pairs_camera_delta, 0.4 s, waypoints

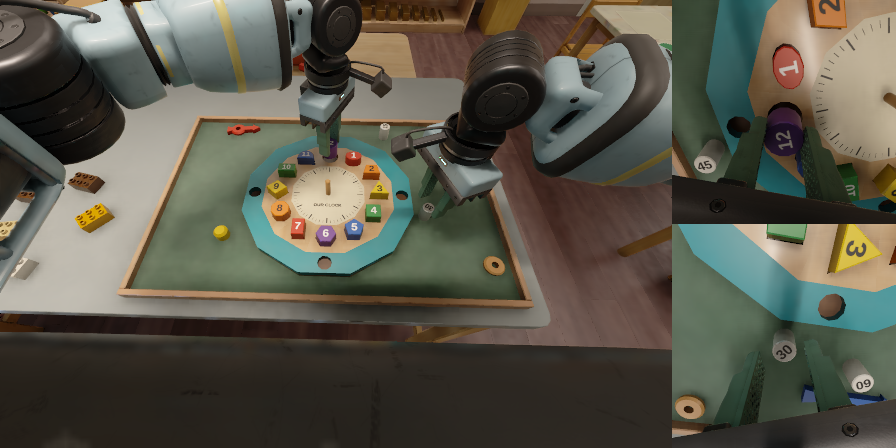R 166 -39 440, 0 49 87, -34 -82 46, 35. L -13 -160 507, -1 51 86, -46 77 -45, 30. Base. Head 1 60. Camera 422, 0 -50 -87

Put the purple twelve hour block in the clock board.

R: position x=+0 y=+9 z=+17 | L: position x=+0 y=+8 z=+12 rotation rx=+0.0 ry=-0.2 rz=-0.3 grip=-6 | base forward=+0 left=+0 turn_left=+0.0
